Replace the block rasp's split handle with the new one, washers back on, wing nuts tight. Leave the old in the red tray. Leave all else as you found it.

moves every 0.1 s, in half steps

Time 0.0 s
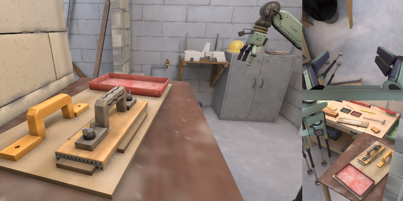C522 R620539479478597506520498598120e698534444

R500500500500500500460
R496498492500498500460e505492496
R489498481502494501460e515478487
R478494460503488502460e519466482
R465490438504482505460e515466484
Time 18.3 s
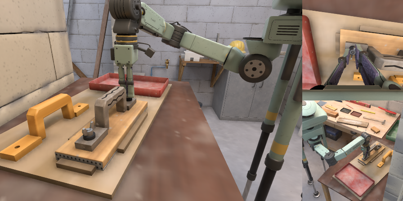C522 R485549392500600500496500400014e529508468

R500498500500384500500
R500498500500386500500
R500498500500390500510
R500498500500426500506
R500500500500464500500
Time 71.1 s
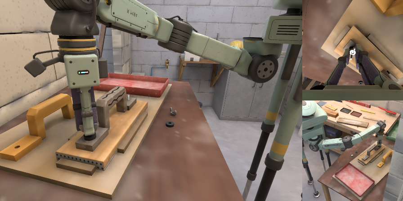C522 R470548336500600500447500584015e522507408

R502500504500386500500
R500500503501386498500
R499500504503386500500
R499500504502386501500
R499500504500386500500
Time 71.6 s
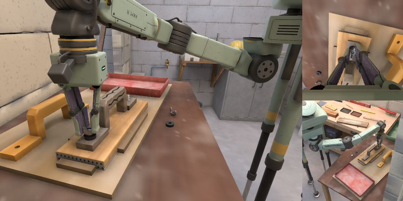C522 R470548336500600500400500496015e521508408

R499500504502386501500
R498500503502384501500
R496500505500384500500
R496500505500386500500
R498500503500386500500
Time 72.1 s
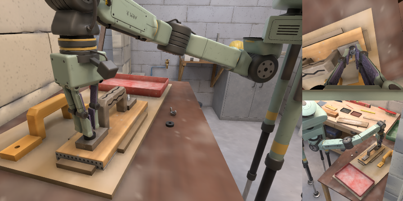C522 R470548337500600500453500412014e521509408

R498500503500384500500
R499500502500382500500
R497500500500384500500
R497500500500384500500
R497500500500390500510
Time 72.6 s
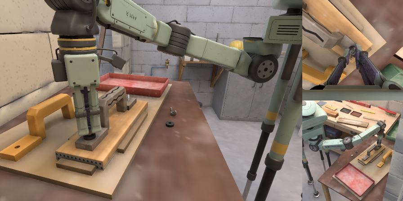C522 R470548337500600500553500415014e521510408

R497500500500428500506
R500500500500466500500
R500500500
hold
hold
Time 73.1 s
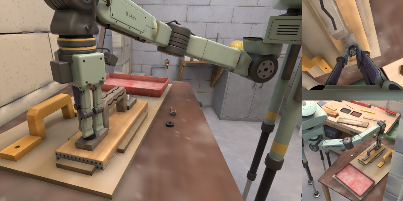C522 R470548337500600500579500438021e521510407

hold
R500500500
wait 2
R500480500500516500517
R500462500500538500500
R500470500499568502500
R500488500500596500500
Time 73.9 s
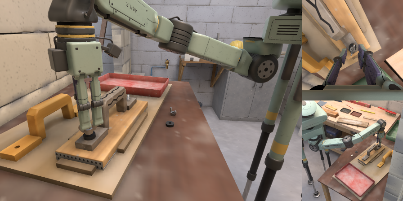C522 R470543337500600500559500419036e522507406

R499502502500610500500
R500500500500614500500
R502500501500612500500
R503500500500612500500
R500500500500616500500
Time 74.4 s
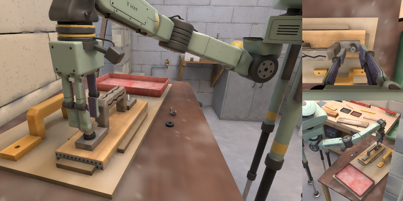C522 R470543337500600500464500407038e522506406

R500498500500614500500
R500498500500614500500
R501500498500614500500
R500502500500612500500
R500502500500612500500
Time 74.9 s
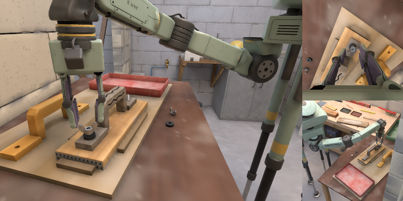C522 R470543337500600500401500484038e523505406

R500500500500614500500
R500498500500614500500
R500500500500612500500
R500500500500612500500
R498500499500614500500
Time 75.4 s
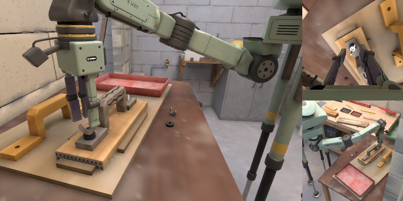C522 R470543337500600500427500568038e523504406

R498500499500614500500
R500500500500614500500
R500500500500614500500
R500500500500614500500
R500500500500612500500
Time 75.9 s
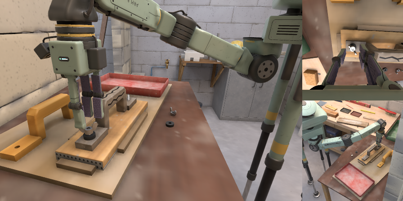C522 R470543337500600500531500595038e524503406

R500500500502612501500
R500500500500612500500
R500500500500614500500
R499500502500616500500
R500500500500616500500
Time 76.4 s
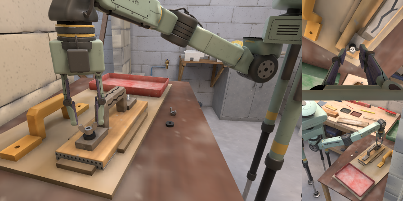C522 R470543337500600500597500523038e524501406

R500500500500606500500
R500506500500568500500
R500516500500526500500
R500524500
R499526502
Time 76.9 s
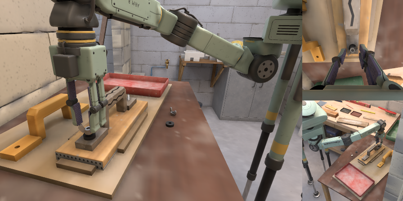C522 R470545337500600500596500472038e524501407

R500518500
hold
hold
hold
hold
R500500500500454500462
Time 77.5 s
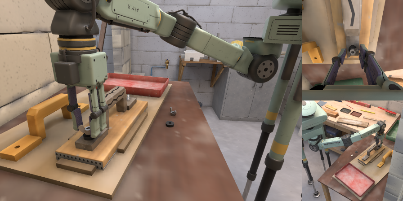C522 R470548337500600500597500475038e524502408

R500500500500406500500
R500500500500384500500
R500500500500386500500
R500500500500386500500
R500500497500384500500
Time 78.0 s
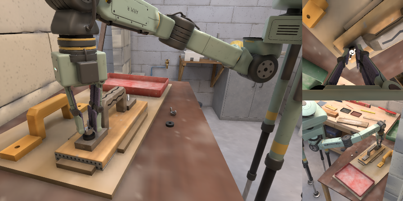C522 R469548337500600500572500570016e523504408

R503500500500386500500
R503500500500386500500
R503500500500384500500
R502500501501384498500
R503500502503384500500
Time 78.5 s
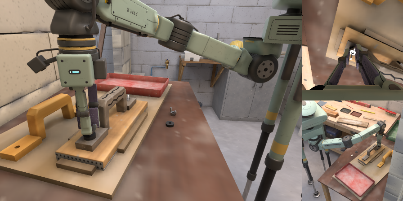C522 R470548336500600500476500597015e522505408

R503500502502386501500
R502500504500384500500
R502500504501384498500
R500500503503386500500
R499500504502388501500
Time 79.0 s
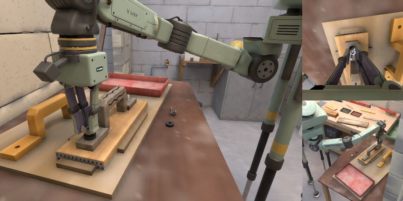C522 R470548336500600500404500528014e522507408

R499500504500386500500
R499500504502382501500
R499500504502384501500
R498500503500386500500
R498500503500386500500
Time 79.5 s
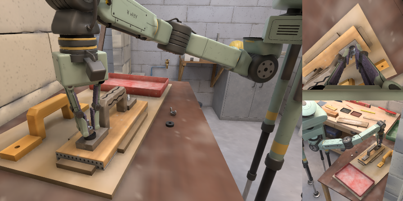C522 R470548337500600500428500430014e521508408

R498500503500384500500
R498500503500386500500
R496500502500386500500
R496500502500382500500
R496500502499384502500
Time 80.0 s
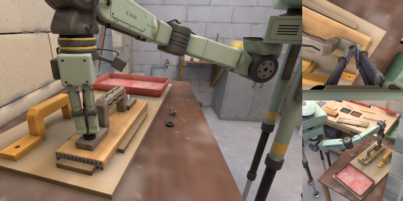C522 R470548337501600500514500401014e521509408

R497500500499386502500
R497500500500390500510
R497500500500426500506
R499500502500464500500
hold
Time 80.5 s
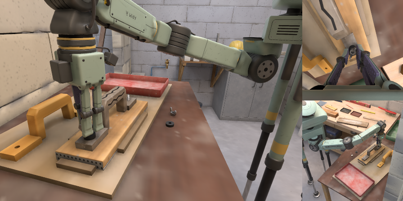C522 R470548337500600500578500438021e521510407

hold
R500500500
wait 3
R500480500500516500517
R500462500500536500500
R500466500499564502500
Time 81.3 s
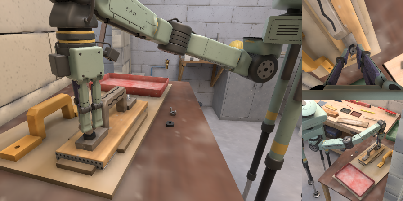C522 R470544337501600500570500429026e522508406

R500488500500588500500
R499502502500602500500
R500502500500602500500
R502498501500602500500
R500498500500602500500
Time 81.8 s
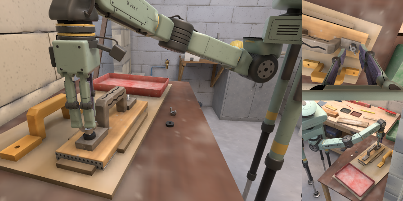C522 R470543337500600500492500400038e522506406

R500500500500604500500
R500502500500602500500
R500500500500602500500
R500500500500604500500
R501500498500604500500
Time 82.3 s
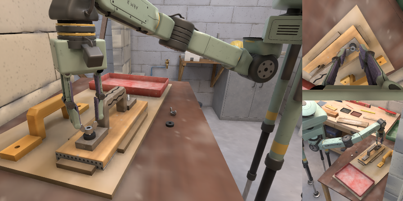C522 R470543337500600500420500440038e523505406

R501500498500602500500
R500500500500602500500
R500502500500596500500
R500508500500562500500
R500514500
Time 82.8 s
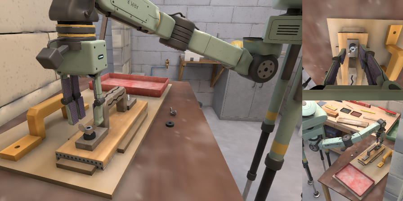C522 R470543337500600500404500526038e523505406

R500524500
R500528500
R500520500
hold
hold
hold
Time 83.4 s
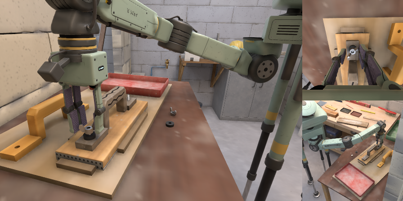C522 R470548337500600500404500527038e522507408

hold
R500500500500472500462
R500500500500442500500
R500500500500428500500
R500500500500428500500
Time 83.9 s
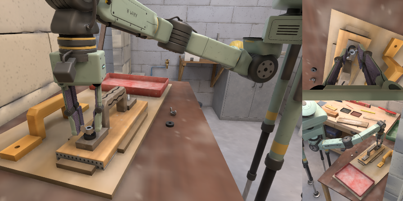C522 R470548337500600500401500489025e522507408

R502500501500428500500
R502498501500432500500
R499496502500458500500
R500496500500484500500
R500496500
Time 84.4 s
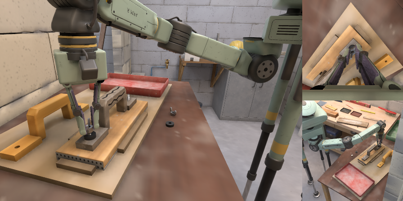C522 R470547337500600500412500452015e521507408

hold
hold
hold
R500494500
R500488500
R507478498500498500500
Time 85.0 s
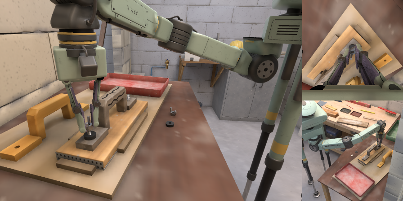C522 R470546337500600500412500452014e522507408

R516472492500496500500
R539476479500492500500
R561492466501486498500
R580518455501482498500e496512502
R589540450500480500500
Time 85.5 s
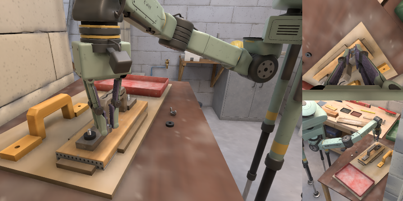C522 R485544329500600500418500442014e522505408

R592558449500480500500
R585564455500482497500
R569566462500486497500
R552562472498490499500
R529550485498494499500
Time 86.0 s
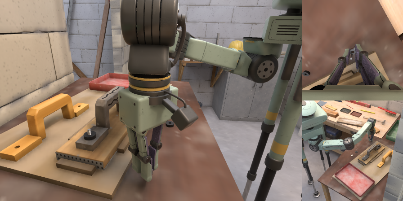C522 R503561319500600500427500432014e520512407

R511532496
R501518498
R500508500
R500502500
R500500500
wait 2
R500500500500500500515
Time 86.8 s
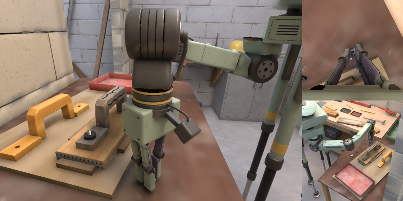C522 R504564319500600500427500432014e520515407

hold
hold
hold
hold
hold
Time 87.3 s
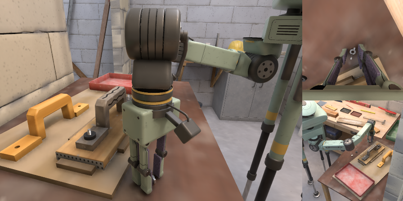C522 R503564319500600500427500432030e520515407

R500496500500500500505
R500490500
R496478502
R489462504500504500500
R475448513500514500500
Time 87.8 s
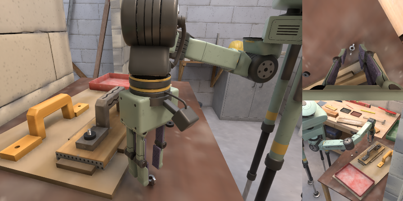C522 R502558320500600500426500433035e520513407

R453438525500526500500
R434440537500536500500
R417448545500544500500
R409458549502548501500
R409472549502548501500
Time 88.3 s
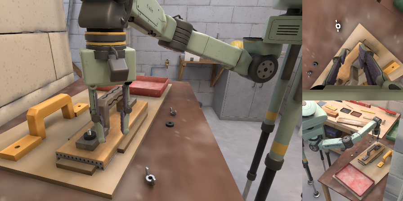C522 R482544330500600500406500465035e522506408

R419486543500542500500
R436500534500532500500
R459508521502522501500
R480510510
R495506504500504503500
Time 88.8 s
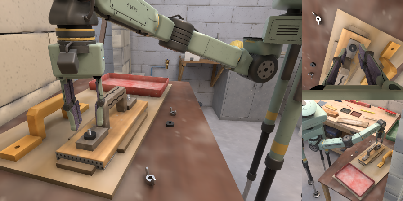C522 R470545337501600500401501486035e522506406

R499502502
hold
hold
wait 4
R500510500
R503520500
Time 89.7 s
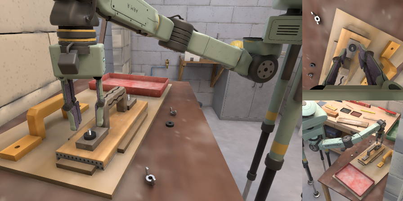C522 R470545337500600500401500486035e522506407

R502530501
R500530500
R500524500
R500516500
hold
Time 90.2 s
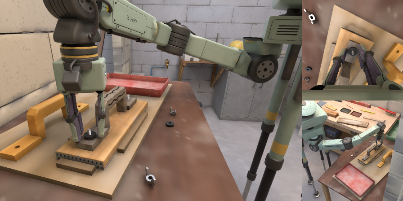C522 R470552337500600500401500486035e521509409

hold
hold
R500500500500500500465
hold
hold
hold
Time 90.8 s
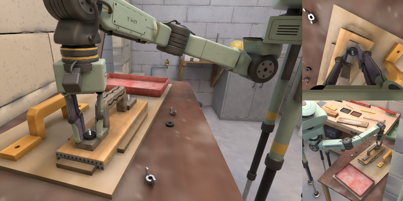C522 R470552337500600500401500486027e521509410

hold
hold
hold
hold
hold
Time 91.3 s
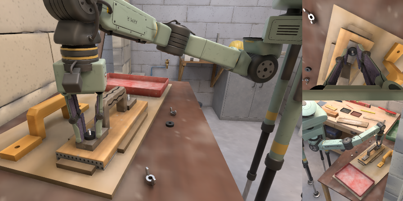C522 R470552337500600500401500486023e521509410

hold
R500494500
R500486500
R500474500
R501464498
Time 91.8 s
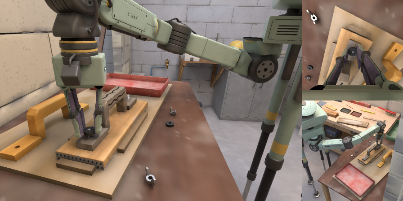C522 R470548337500600500401500486023e521508409

R506454499500498500500
R516454499500494500500
R538466499500486500500
R564488499501476498500
R590518498501466498500
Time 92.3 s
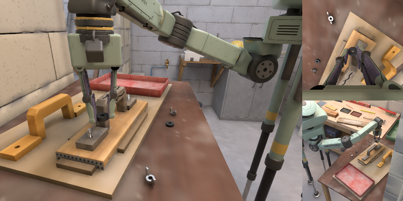C522 R480541336500600500404500473023e522503412

R602546498501462498500
R605566498500460497500
R601574497500462497500
R582574498500470497500
R562570498500478497500
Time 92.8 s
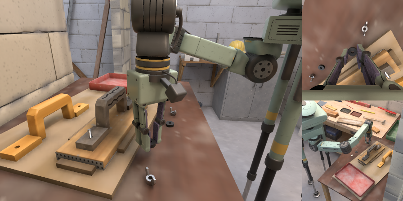C522 R505558336500600500417500444023e519509424

R538556499500486497500
R516538499
R506522499500498500500
hold
R500504500
